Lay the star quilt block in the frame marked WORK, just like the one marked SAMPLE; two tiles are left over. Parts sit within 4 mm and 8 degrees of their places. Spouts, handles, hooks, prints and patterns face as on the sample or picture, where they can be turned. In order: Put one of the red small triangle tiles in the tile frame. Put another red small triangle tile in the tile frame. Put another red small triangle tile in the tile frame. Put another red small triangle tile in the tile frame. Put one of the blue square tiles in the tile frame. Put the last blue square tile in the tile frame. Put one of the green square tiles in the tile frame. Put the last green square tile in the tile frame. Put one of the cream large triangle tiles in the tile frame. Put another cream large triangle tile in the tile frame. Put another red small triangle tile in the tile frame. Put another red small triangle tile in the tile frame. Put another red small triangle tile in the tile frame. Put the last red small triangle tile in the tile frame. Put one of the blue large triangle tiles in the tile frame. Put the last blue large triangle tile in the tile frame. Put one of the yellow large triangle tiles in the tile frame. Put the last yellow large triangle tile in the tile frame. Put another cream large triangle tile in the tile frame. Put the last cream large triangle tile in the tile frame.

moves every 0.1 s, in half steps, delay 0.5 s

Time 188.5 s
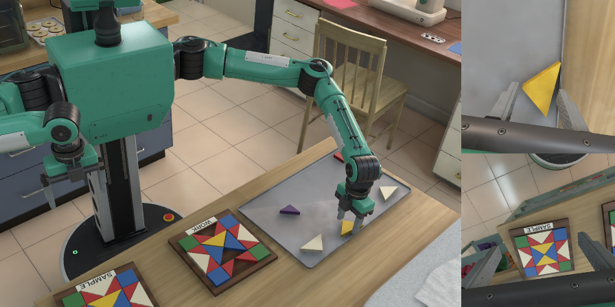C538 R414702464500600500587500549110e323663455 L594762502499600501550501414054e572685591

hold
L498498501500500500493
L498498501500500500504
hold
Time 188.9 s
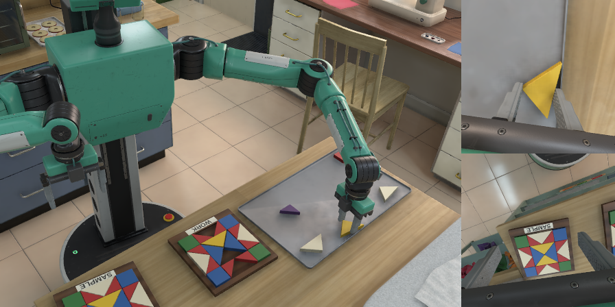C538 R414702464500600500587500549110e323663455 L594762502499600501550501413044e572686591

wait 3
L498488501
L496476501
L489462500
L477456496
L457456486
L436462481500498500500e498482490
L411468473500496500500e497486480
L396474468500496500500e495490470
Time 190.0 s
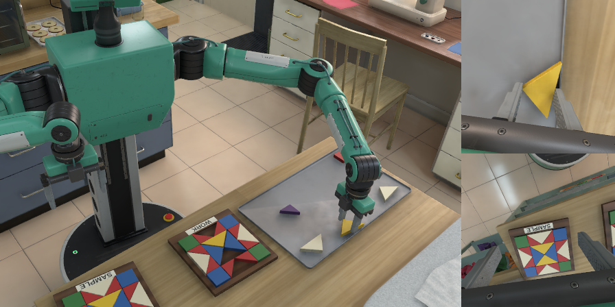C538 R414702464500600500587500549110e323663455 L594760502499600501550501413043e572685591

L389486464500496500500e494494460
L389492464500496500500
L389496464500494500500
L389496464
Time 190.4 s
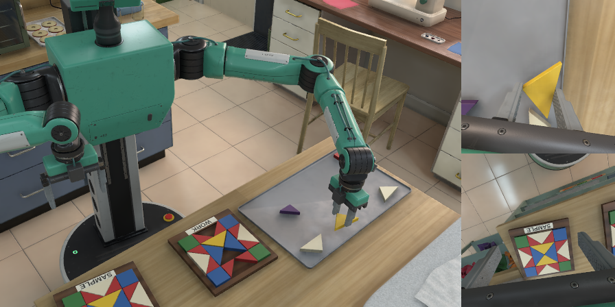C538 R414702464500600500587500549110e323662455 L586752500500600501551501414043e572682591

L389500466501496502500
L389500464501496502500e478500435
Re499498498 L389500464500496500500e477498432
L387504465498496501500e471502427
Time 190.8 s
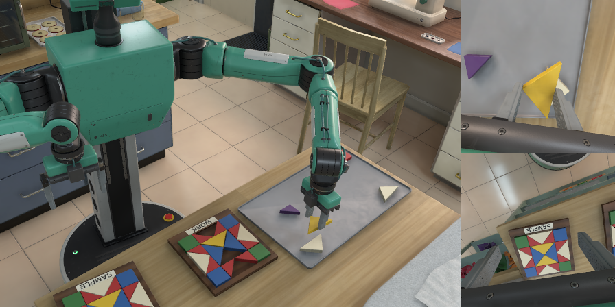C538 R414702464500600500587500549110e323663455 L564749493500600501553501415043e571680584

L388512467498494501500e467516427
L393512465e465512428
L406520471500496500500e466512436
L424522479
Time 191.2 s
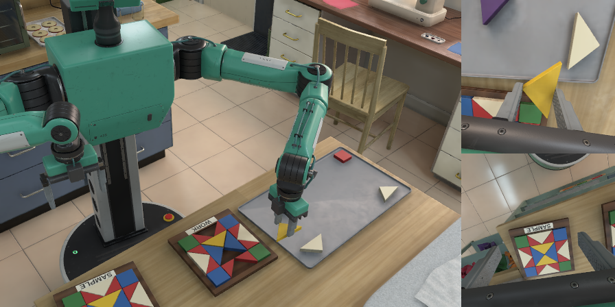C538 R414702464500600500587500549110e323662455 L541749485500600501556501417043e568681573

L450514484
L470514494
L486508497498498501500
hold
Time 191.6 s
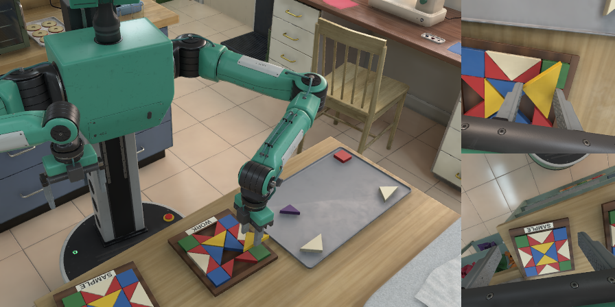C538 R414702464500600500587500549110e323662455 L518751477500600501559501419043e562682558

L498500501
hold
hold
hold
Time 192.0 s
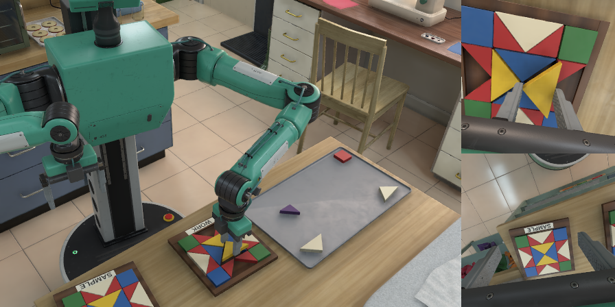C538 R414702464500600500587500549110e323663455 L506755474500600501560501420043e557684550

hold
L501498504
hold
L501498504
L501498504
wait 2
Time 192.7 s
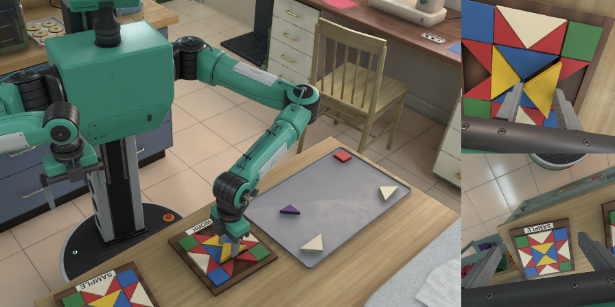C538 R414702464500600500587500549110e323663455 L505756473500600500561500421043e556685550

L501502502
L501504502
L501508502
L499508503
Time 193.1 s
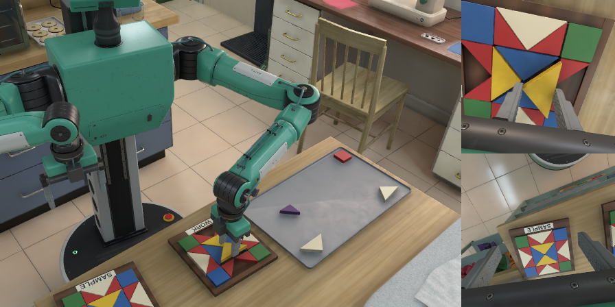C538 R414702464500600500587500549110e323663455 L506756474500600500561500421043e557685550

L499510503
L501508502
L503506501
L503504501
L501504502
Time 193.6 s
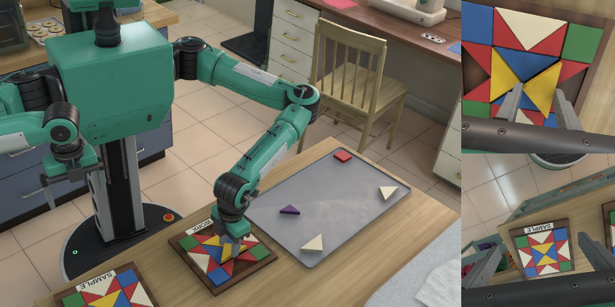C538 R414702464500600500587500549110e323663455 L506757473500600500561500421043e557685550

L501504502
hold
L500500500500500500510
L498498501500500500505
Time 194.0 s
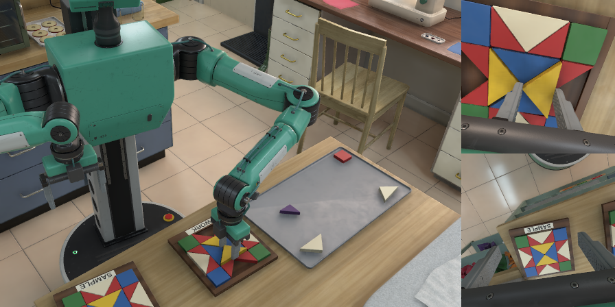C538 R414702464500600500587500549110e323663455 L506759474500600500561501421043e556687550

L499498503
hold
hold
hold
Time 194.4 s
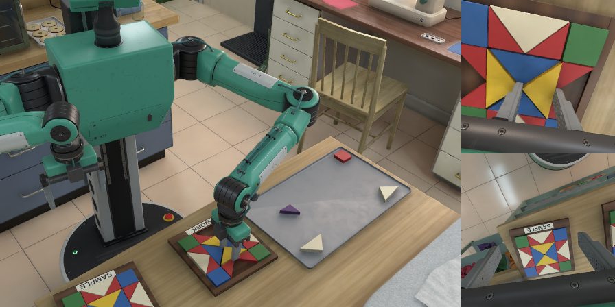C538 R414702464500600500587500549110e323663455 L506760473500600500561500421043e556687550

L501490502
L501480504
L509468507
L519460512
L538460522500498500500
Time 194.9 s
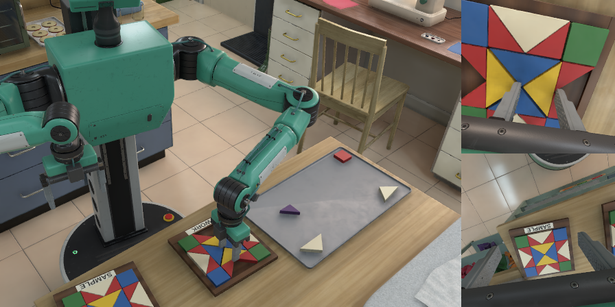C538 R414702464500600500587500549110e323663455 L506760473500600501561501421048e556687550

L555466533500498500506
L575478543500496500500e532486558
L589486550500496500500e537488572
L595496555500496500500e535492577
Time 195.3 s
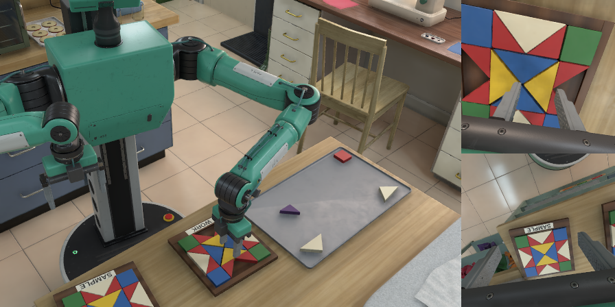C538 R414702464500600500587500549110e323663455 L507756474500600500561500421048e557686551

L597500554500496500500e531500578
L596496552500496500500e525496574
L595500555500496500500e520500572
L595498555500496500500e517500570
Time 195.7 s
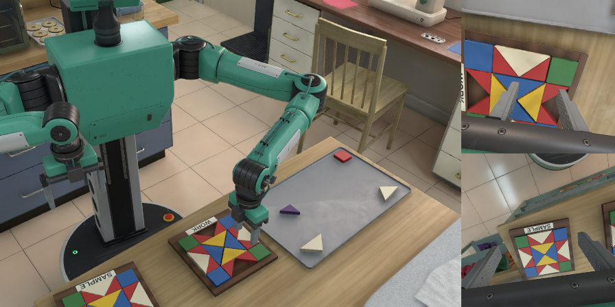C538 R414702464500600500587500549110e323662455 L520750481500600501562500422054e563682560

L595498555502496499500e513500565
L594500553502496499500e510502562
L595498550500496500500e508498557
L596498552500496500500
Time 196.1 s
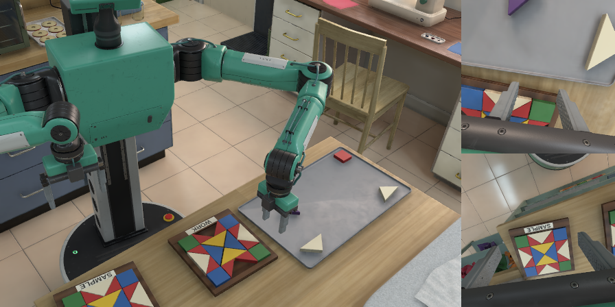C538 R414702464500600500587500549110e323663455 L540750492500600500565500424054e569681577

L595498555500494500500
L595498555
L594498553499496498500
L594498553499496498500
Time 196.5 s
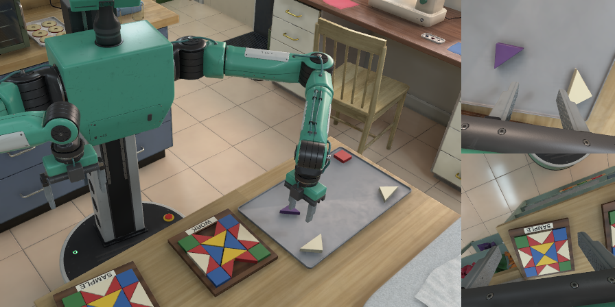C538 R414702464500600500587500549110e323663455 L560750502499600501567501426054e573681592

L593498551500496500500e500496528
L594498553502496499500e498494524
L594498553501494497500e499500515
L594504553e499504513
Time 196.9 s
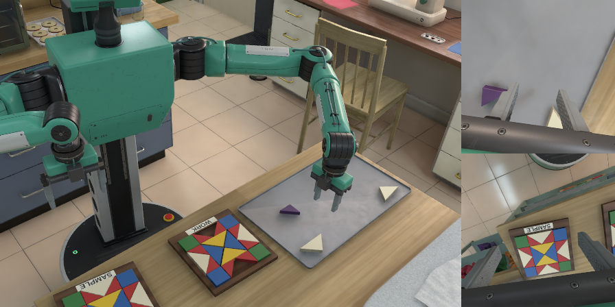C538 R414702464500600500587500549110e323663455 L580750513499600501569501428054e574681604

L593508551500496500500e500502504
L594512553500496500500
L591514552499496498500
L580518545499496498500
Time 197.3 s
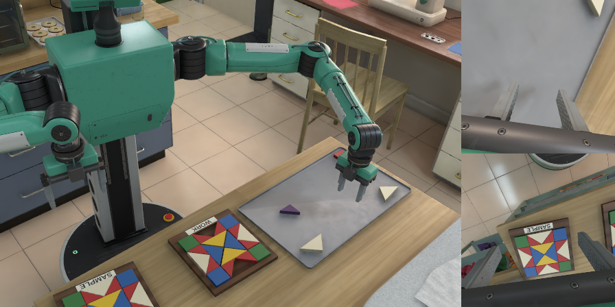C538 R414702464500600500587500549110e323663455 L600750524499600501571501430054e573681611

L563520537
L543518525499498498500
L524514514
L509506507
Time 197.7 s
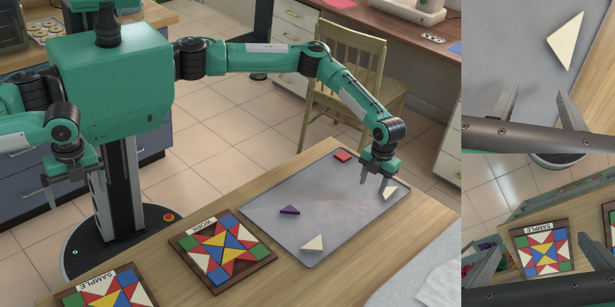C538 R414702464500600500587500549110e323663455 L620752535499600501573502432054e573681613

L501500504
L498498501
hold
hold
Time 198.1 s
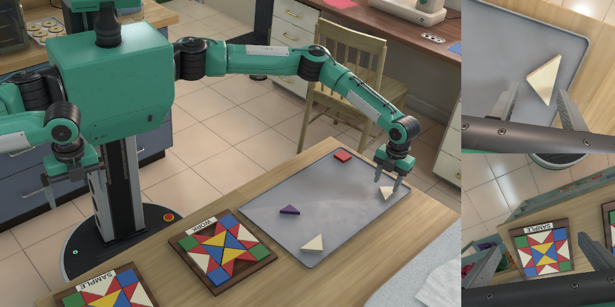C538 R414702464500600500587500549110e323663455 L633757541499600500575501433054e573684612

hold
L496496500
L495496498
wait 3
L498506501
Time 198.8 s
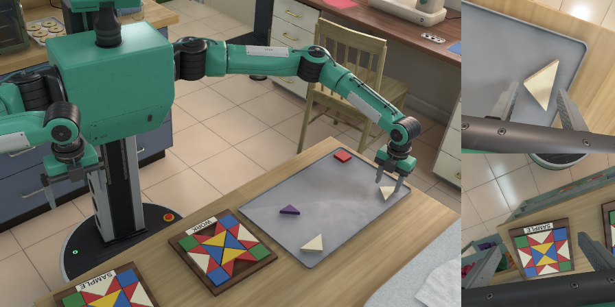C538 R414702464500600500587500549110e323663455 L634757542500600500575501433054e573684611

L498514501
L498520501
L498518501
L496512501
hold
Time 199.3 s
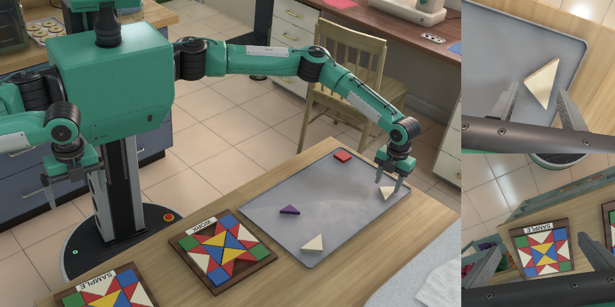C538 R414702464500600500587500549110e323663455 L633757541500600500575501433054e573684611

hold
L498496501500500500484
hold
hold
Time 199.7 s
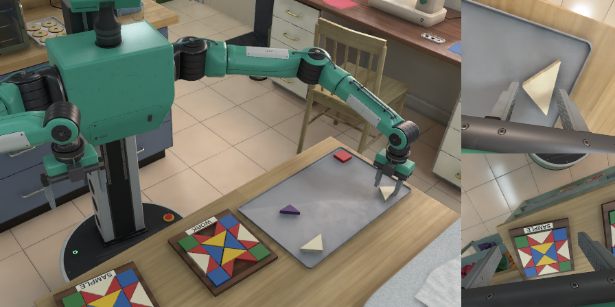C538 R414702464500600500587500549110e323663455 L633761541500600500575501433054e573686610

hold
hold
L498496501500500500493
L498496501500500500504
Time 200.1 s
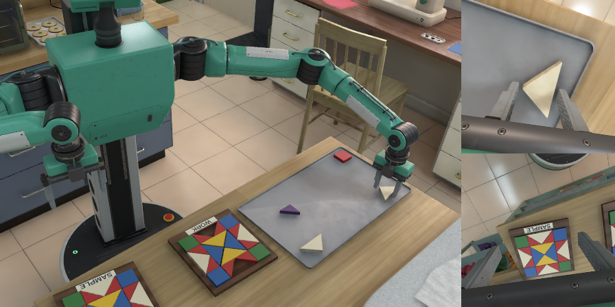C538 R414702464500600500587500549110e323663455 L633762541499600501575501433050e573686610

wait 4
L498488501
L496476501
L489462498e500482504
L479456491
L462454478500502500500
L445462467
L427466452500504500500
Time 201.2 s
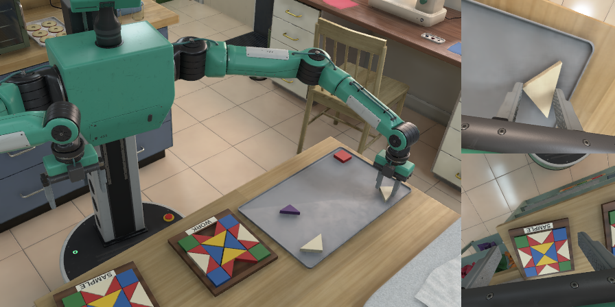C538 R414702464500600500587500549110e323663455 L633762541499600501575501433043e573686610

L414476446500504500500
L406484443500504500500e503492484
L408492442500504500500e502492476
L408496440500506500500e502498470
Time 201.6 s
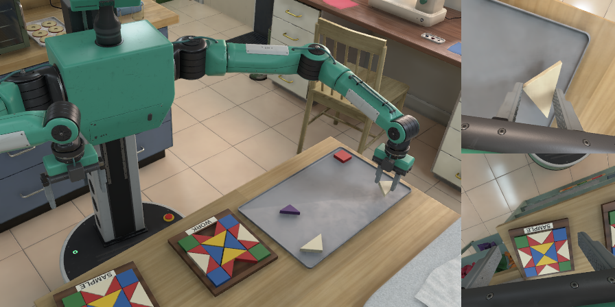C538 R414702464500600500587500549110e323663455 L629754539499600501574501433043e573683612

L406498441e503500461
L408498442501504502500
L408496440
L406498443500504500500
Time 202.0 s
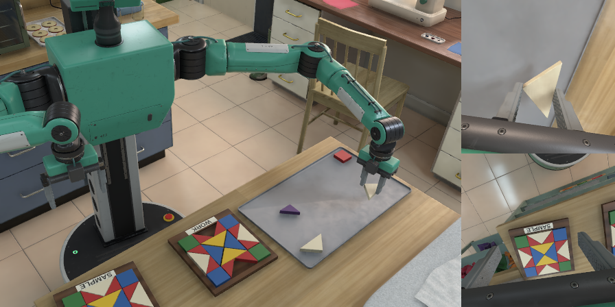C538 R414702464500600500587500549110e323663455 L613749529500600501573501431043e573681612

L406498443498506501500e498496449
L408496442
L410496440500504500500
L408498442500504500500
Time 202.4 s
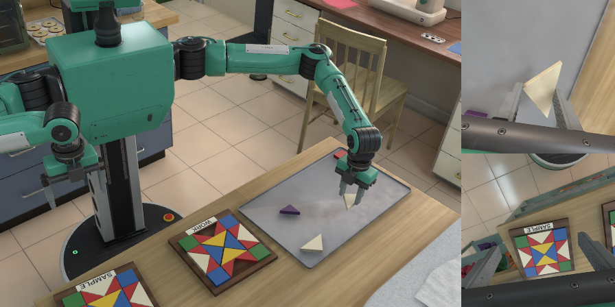C538 R414702464500600500587500549110e323663455 L594749516500600501570501429043e574680606

L408498442500504500500
L406498443500504500500e486498428
L408498442500504500500
L408496442498504501500
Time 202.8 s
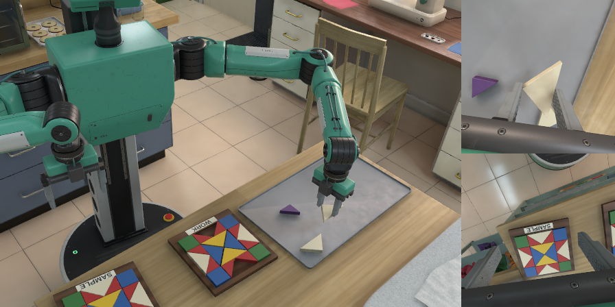C538 R414702464500600500587500549110e323663455 L575749504500600501568501427043e573680596

L408498442498504501500
L409502444500506500500
L408504442e465500417
L408508442498504501500
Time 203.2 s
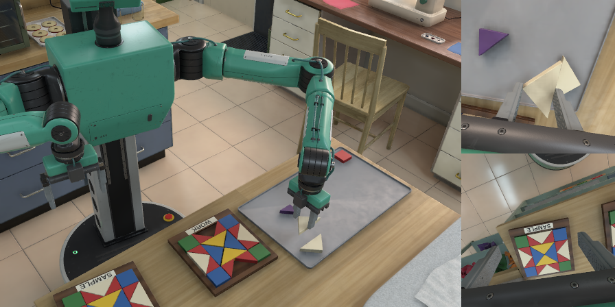C538 R414702464500600500587500549110e323663455 L556749491500600501566501425043e571681582

L411514443498504501500
L423520452
L439520461500502500500
L459518475
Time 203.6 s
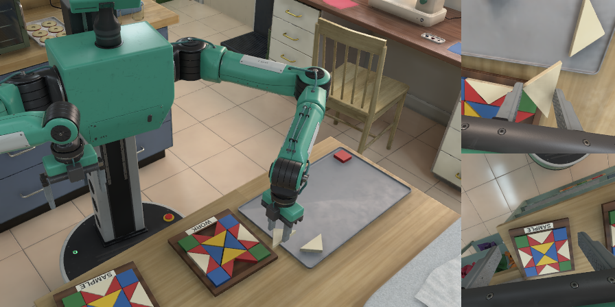C538 R414702464500600500587500549110e323663455 L537749479500600501563501423043e566682567

L474514486500502500500
L490508495
L496502500
hold
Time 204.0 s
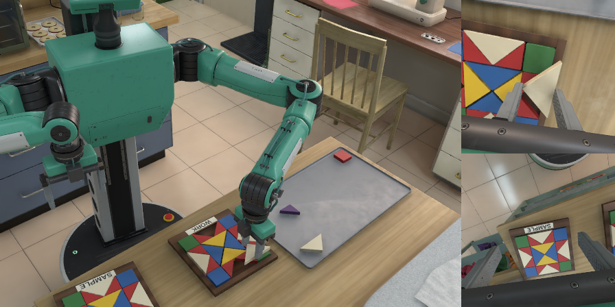C538 R414702464500600500587500549110e323664455 L519752467500600501561501421043e557683551

hold
hold
hold
hold
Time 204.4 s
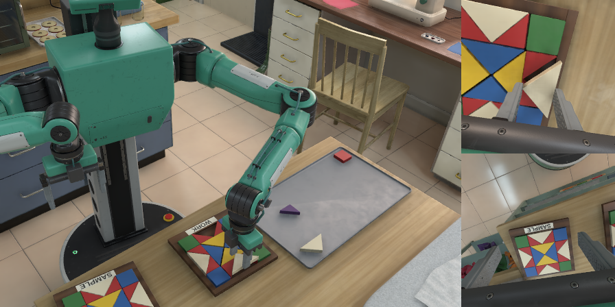C538 R414702464500600500587500549110e323664455 L513756463500600501561501420043e553685545

L504498505
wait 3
L499506503
L499510503
L499514503
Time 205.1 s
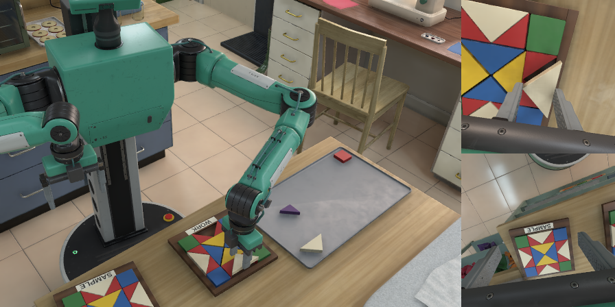C538 R414702464500600500587500549110e323664455 L513756463500600501561501420043e554686546

L499512503
L498510505
L498506507
L498504507
L500504504
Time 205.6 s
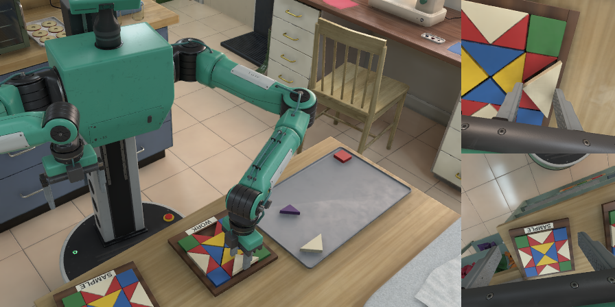C538 R414702464500600500587500549110e323664455 L513757463500600501561501420043e554686546

hold
L500500500500500500510
L500498500498500501505
hold
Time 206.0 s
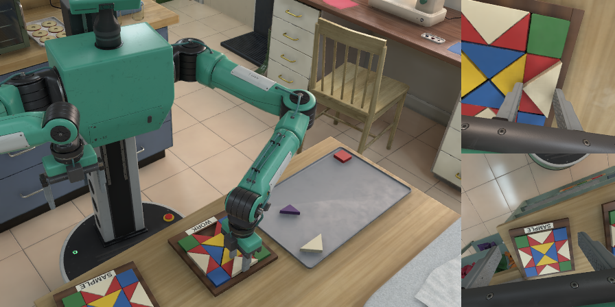C538 R414702464500600500587500549110e323664455 L513759464500600501561501420043e554688546

L501498504500500500500
hold
hold
hold
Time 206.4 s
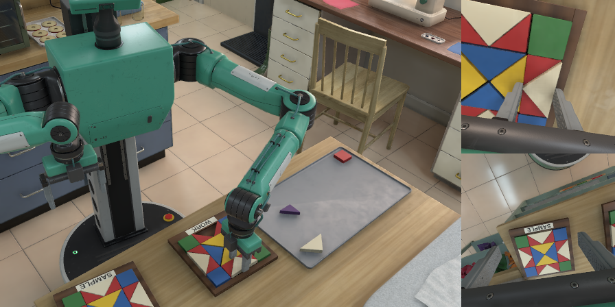C538 R414702464500600500587500549110e323664455 L512760464500600501561501420050e554688546

L499490503
L501480502
L508466504
L518460508
L535460515
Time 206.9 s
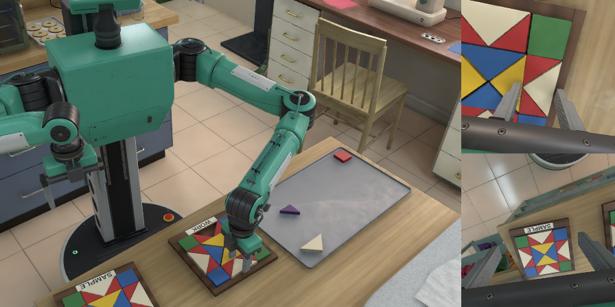C538 R414702464500600500587500549110e323664455 L513760464500600501561501420048e554688546

L554466520500498500506
L574478526e525484540
Re504500499 L586488530500498500500
L591496533500498500500e528496547
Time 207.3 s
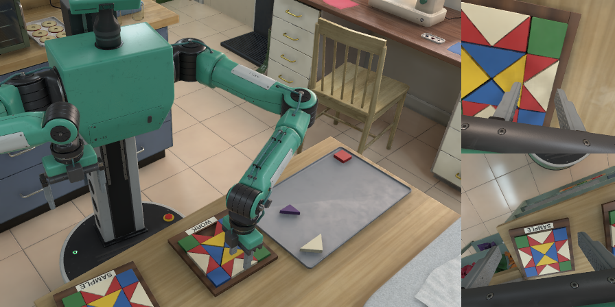C538 R414702464500600500587500549110e323664455 L514756464500600501561501420048e554687547

L593502534500496500500e526502548
L595500531e521500546
L593506532500498500500e519504540
L591514533500498500500e513506536
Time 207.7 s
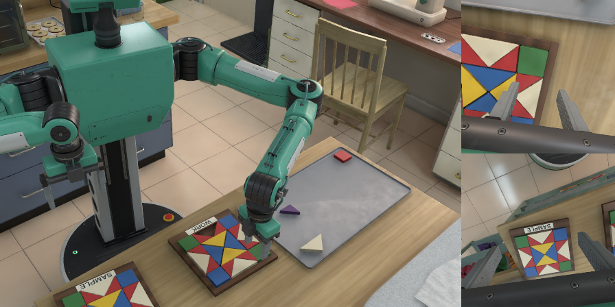C538 R414702464500600500587500549110e323663455 L526750468500600501561501421054e559683553

L590518531500496500500
L578518527
L562524524
L544518516499498498500
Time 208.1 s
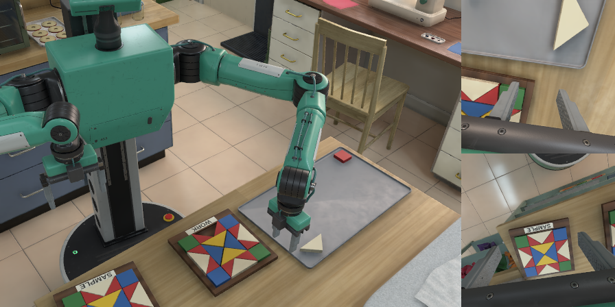C538 R414702464500600500587500549110e323664455 L545750475499600501563501422054e565683564

L528516511
L511508507
hold
hold
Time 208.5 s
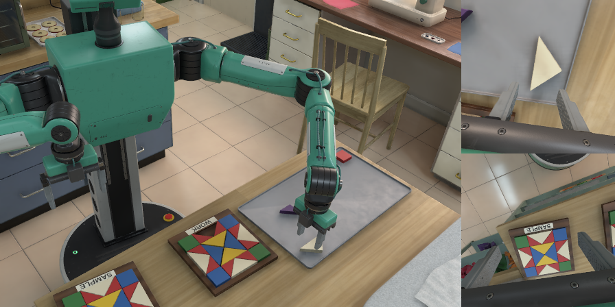C538 R414702464500600500587500549110e323663455 L563754480499600501564501423054e568684572

hold
hold
hold
L497498499
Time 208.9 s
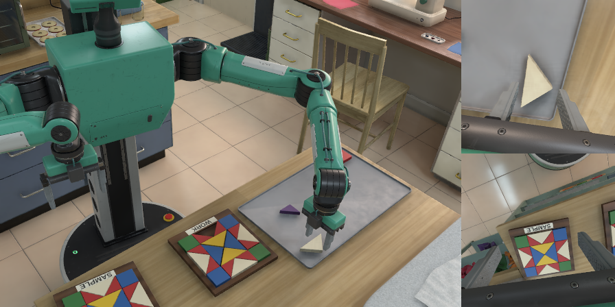C538 R414702464500600500587500549110e323663455 L568757482499600501565501424054e568686574

hold
L497498499
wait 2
L499506503
L499516503
L498522501
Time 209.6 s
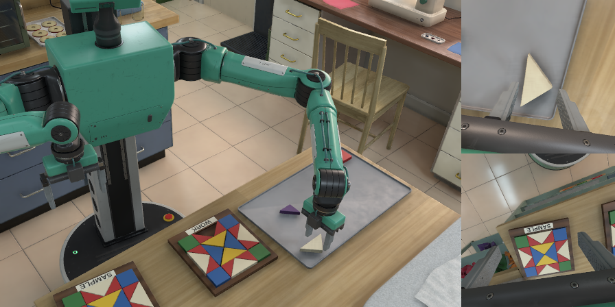C538 R414702464500600500587500549110e323663455 L568757482500600501565501424054e568686574

L498520501
L499512503
L499504503
hold
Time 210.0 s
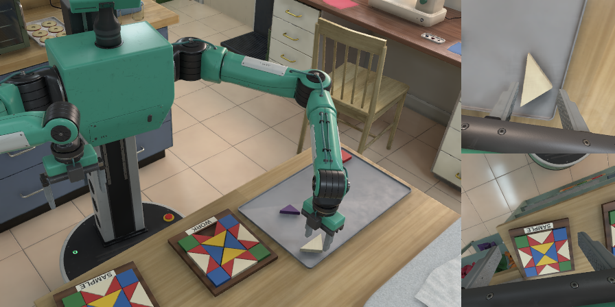C538 R414702464500600500587500549110e323663455 L568758482500600501565501424054e568686574

L498498501500500500484
hold
hold
hold
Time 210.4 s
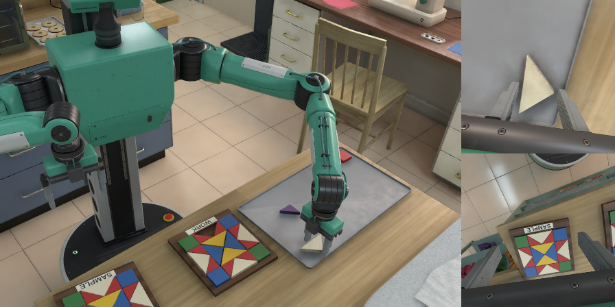C538 R414702464500600500587500549110e323663455 L568762482500600501565501424054e568688573

L499498503500500500493
L499498503500500500504
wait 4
L501488502
L499478503
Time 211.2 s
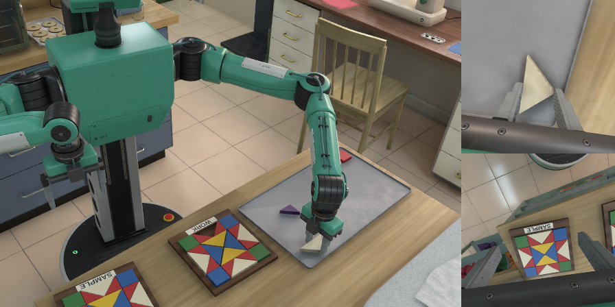C538 R414702464500600500587500549110e323663455 L567762482499600501565501424043e568688573

L490464502e501480502
L476456505
L456454508500502500500
L436460511
L413470513500502500500
L397476516500502500500e499486492
L389486517
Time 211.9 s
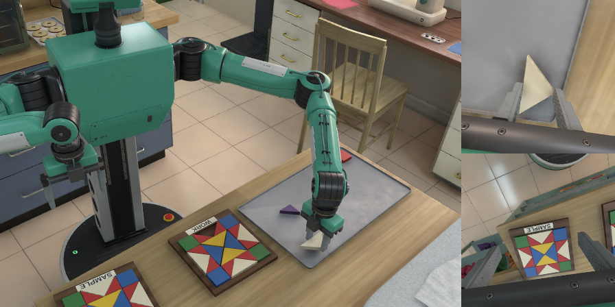C538 R414702464500600500587500549110e323663455 L567759482499600501565501424043e568686574

L389494517501502502500
L388498515501504502500
L389500517
L389500517500502500500
